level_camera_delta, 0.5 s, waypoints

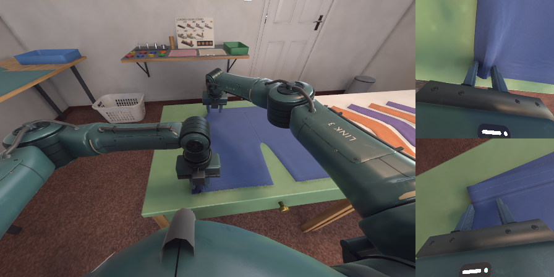R 34 382 625, 2 91 42, 100 -1 -3, 50. L -24 401 220, 1 100 1, 100 -1 5, 30. Base. Head -9 43. Camera 553, 0 68 73, 100 0 0

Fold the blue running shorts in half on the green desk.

R500500500 L499503499500500501485 B500500500
